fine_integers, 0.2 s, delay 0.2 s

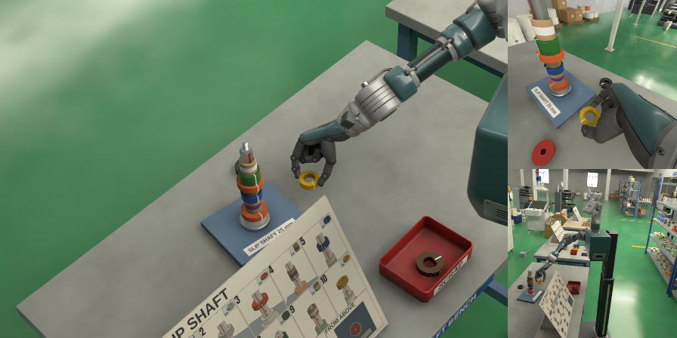R 488 -87 67, -1 50 -86, 100 0 -1, 24, tips 15 20 124, 16 73 125, 7 45 63, -10 42 56, -22 42 51. Base. Camera -86 976 1396, 38 -57 -73, -87 -48 -8
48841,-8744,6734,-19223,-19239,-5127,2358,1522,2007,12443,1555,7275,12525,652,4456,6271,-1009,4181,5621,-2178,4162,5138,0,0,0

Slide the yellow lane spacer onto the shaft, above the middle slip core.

51925,-6396,15468,-18351,-19908,-4897,808,1613,3712,12113,1728,5652,12196,652,4458,6262,-1014,4189,5605,-2111,4077,5211,-2,0,-2
